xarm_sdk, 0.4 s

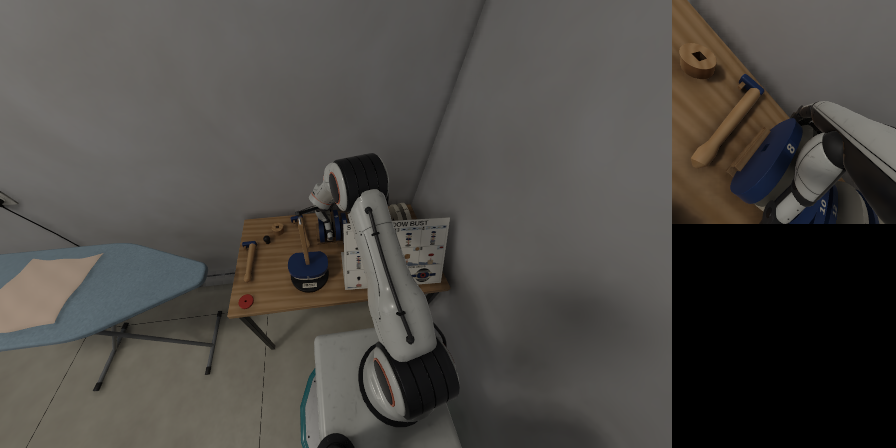R 734 102 69, -14 -19 -97, 98 11 -16, 136, tips 22 -43 158, 30 161 168, 6 165 167, -18 161 166, -40 159 137. Base. Camera 19 147 920, 64 -8 -77, -13 -99 0
arm.set_servo_cartesian([733.5, 102.2, 69.3, -170.5, 10.1, 97.9])
arm.set_gripper_position(850)
arm.move_thumb(21.6, -42.7, 158.0)
arm.move_index(30.0, 160.7, 168.3)
arm.move_middle(6.0, 165.2, 167.4)
arm.move_ring(-17.7, 161.5, 166.0)
arm.move_little(-40.2, 159.0, 137.5)
base.move(0.0, 0.0, 0.0)

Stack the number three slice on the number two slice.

arm.set_servo_cartesian([738.1, 101.6, 68.8, -170.7, 10.1, 97.9])
arm.move_thumb(21.7, -38.1, 162.0)
arm.move_index(30.0, 164.2, 166.4)
arm.move_middle(6.0, 166.8, 165.9)
arm.move_ring(-17.7, 163.2, 164.9)
arm.move_little(-40.0, 159.4, 137.3)
base.move(0.0, -0.1, 0.0)
